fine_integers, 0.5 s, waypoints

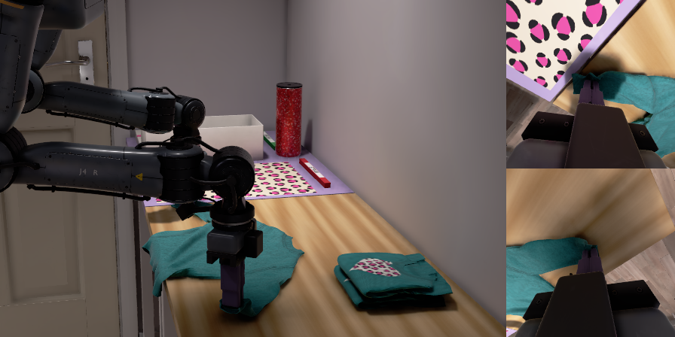R 321 -249 43, 1 0 -100, -39 -92 0, 3. L 228 303 17, 0 0 -100, 66 -75 0, 3. Base. Camera 298 -1395 595, 5 96 -28, 100 -5 1
32102,-24916,4284,-30796,6206,-103,333,22803,30269,1669,29342,11169,-25,284,0,0,0

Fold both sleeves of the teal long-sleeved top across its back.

31912,-22463,8617,-31045,5026,-12,0,22807,30198,2265,29341,11172,-42,0,-1,7,0
